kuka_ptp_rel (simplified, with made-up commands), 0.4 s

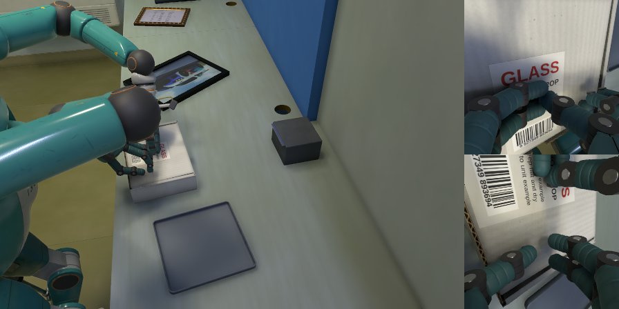R joints 114 15 -102 117 55 -93 143, 383 46 76, 61 -10 -79, 78 -13 61, 11, tips 0 -13 145, 12 14 147, -12 14 147. L joints 71 68 -63 111 -80 58 -50, 422 119 70, -10 -52 -85, -16 -83 53, 0, tips 0 6 145, 12 -2 145, -12 -3 145. Torso joints 434. Base. Camera 360 -697 787, 25 68 -69, 94 -35 -1

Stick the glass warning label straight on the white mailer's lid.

R: PTP_REL {A1 0.37, A2 0.32, A3 0.55, A4 0.45, A5 0.48, A6 -0.31, A7 -0.14}
R: GRIP(23.3)
R: SET_thumb({thumb_x 0.0, thumb_y -2.3, thumb_z 0.4})
L: PTP_REL {A1 -0.55, A2 3.34, A3 0.88, A4 5.83, A5 -0.36, A6 -0.58, A7 3.14}
L: GRIP(0.1)
